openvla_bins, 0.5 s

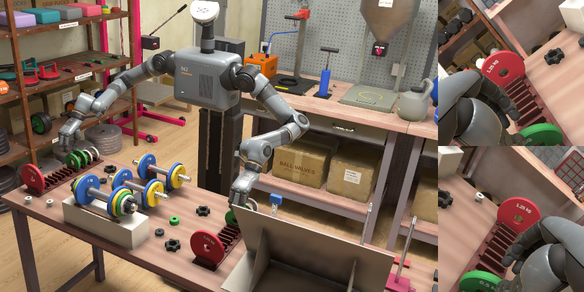R -654 15 1887, -10 94 34, -47 26 -84, 18, tips 17 30 124, 25 64 125, 6 64 124, -13 41 67. L 64 217 1546, -11 93 34, 47 -25 85, 17, tips 17 -30 123, 25 -64 125, 6 -63 124, -13 -40 67. Base. Camera 972, 5 -90 -43

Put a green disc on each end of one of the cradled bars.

128 146 137 128 128 128 46 128 128 128 128 128 128 128 128 128 128 128 128 126 146 136 127 129 127 46 128 128 128 128 128 128 128 128 128 128 128 128 128 128 128
